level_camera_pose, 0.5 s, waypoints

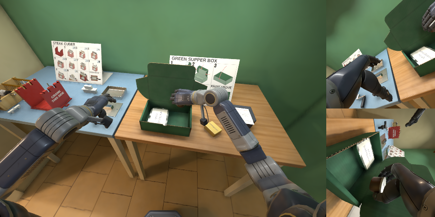R 97 465 514, 6 71 71, -100 0 9, 47, tips 15 14 125, 21 75 125, 4 77 125, -12 74 122, -28 72 109. L -232 408 380, 4 93 37, -8 38 -92, 96, tips 15 13 123, 21 -106 124, 4 -107 125, -12 -107 121, -28 -104 102. Base. Head 0 45. Camera 1459, 0 71 71, 100 0 0
R524616379506571571400500509047t500500500i500500500m500500500r500500500l500500500 L442602345504593537492538408096t500500500i500500500m500500500r500500500l500500500 B500500500 E500500

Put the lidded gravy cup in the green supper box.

R524631378507570571400500509032t500514498i500493499m500495499r500499500
